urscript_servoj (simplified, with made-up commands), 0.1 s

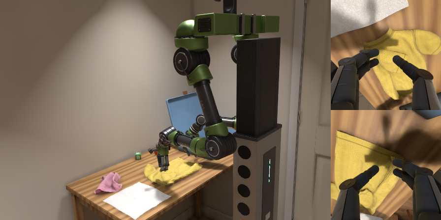R joints -17 -22 115 11 -53 163, 367 -114 78, 0 0 -100, -86 -51 0, 28, tips 0 -23 146, 12 22 147, -12 22 147. L joints -8 -31 121 14 -45 156, 357 168 96, 14 0 -99, 90 -41 13, 28, tips 0 23 145, 12 -22 147, -12 -22 147. Torso joints 745. Base. Camera -714 1196 782, 68 -69 -24, -72 -69 -5
right: servoj([-0.3004, -0.3888, 1.9996, 0.1888, -0.9308, 2.8450])
right: rq_move(199)
right: set_thumb([0.000, -0.023, 0.146])
right: set_index([0.012, 0.022, 0.147])
right: set_middle([-0.012, 0.022, 0.147])
left: servoj([-0.1315, -0.5360, 2.1106, 0.2499, -0.7774, 2.7196])
left: rq_move(199)
left: set_thumb([0.000, 0.023, 0.145])
left: set_index([0.012, -0.022, 0.147])
left: set_middle([-0.012, -0.022, 0.147])
set_torso([0.745])
set_base([0.000, 0.000, 0.0000])

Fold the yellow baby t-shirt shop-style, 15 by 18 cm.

right: servoj([-0.2642, -0.2971, 1.9550, 0.1899, -0.9788, 2.8439])
left: servoj([-0.1480, -0.3616, 2.0429, 0.2094, -0.9262, 2.7888])
left: rq_move(195)
left: set_thumb([0.000, 0.023, 0.146])
